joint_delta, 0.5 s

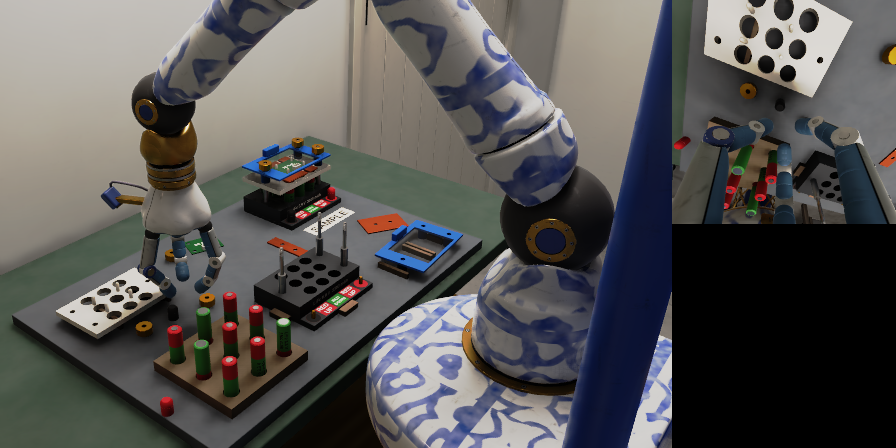R joints -17 33 -1 103 1 45 111, 504 129 80, -2 0 -100, -10 -99 0, 29, tips 0 -23 147, 19 12 147, -19 12 147. Torso joints 516. Base. Camera -161 666 630, 53 -70 -48, -79 -61 2

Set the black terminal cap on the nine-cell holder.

R486525489492509478538501t500500500i500500500m500500500 B500500500
